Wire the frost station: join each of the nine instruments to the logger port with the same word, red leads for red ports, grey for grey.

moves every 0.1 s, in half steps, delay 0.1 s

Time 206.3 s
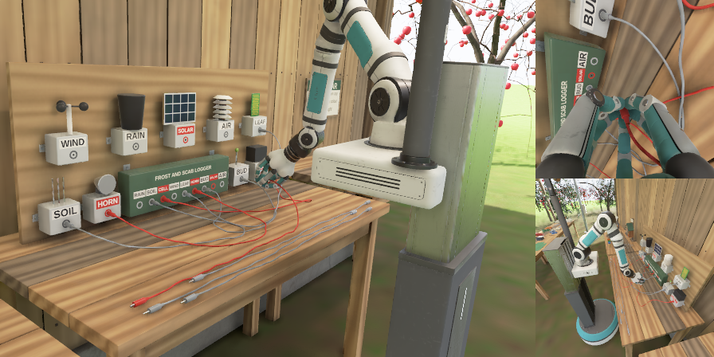C515 R492605643440569540516560422007t500487642i509497645m506508643r492509642l488497645e543464594

R403538531555476507500
R417536535544484506500
R431534536528490505500
R450526531515494506500
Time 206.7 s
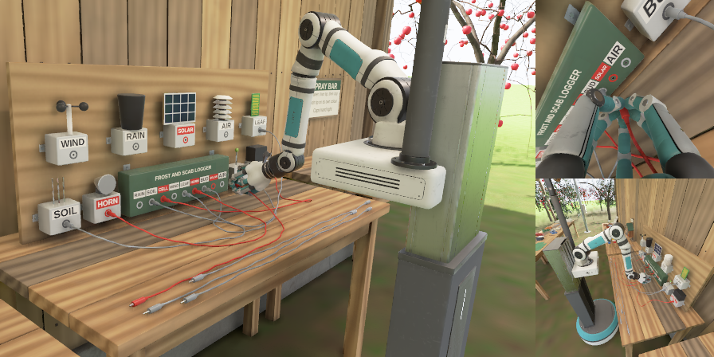C515 R471612651429549550525585453007t500487642i509497645m506508643r492509642l488497645e529483600

R467518522508496506500
R482508512
R494504505
Ri464513463l538510462
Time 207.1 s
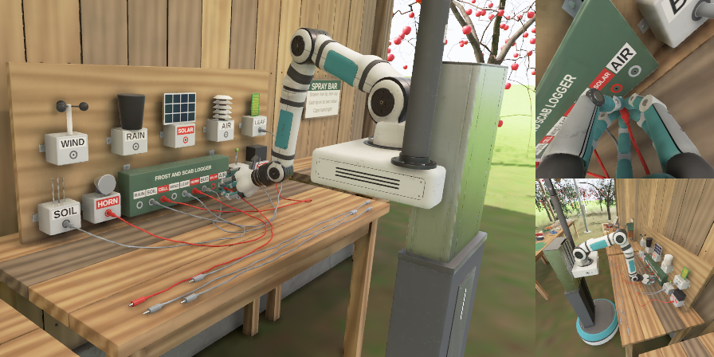C515 R462617656425542551523589461007t500487642i509497645m506508643r492509642l488497645e525492602

hold
hold
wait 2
R498498501
R494498502
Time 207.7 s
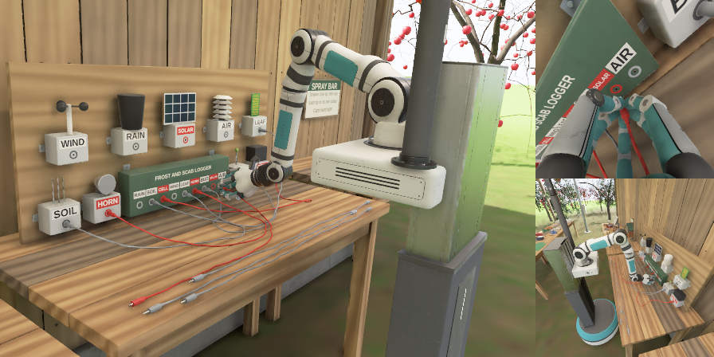C515 R462617656425542551523589460007t500487642i509498645m506508643r492509642l488497645e525492602

R493500504503500500500
R493500504
R491498505t500516489m481476475
R491498505501500502500
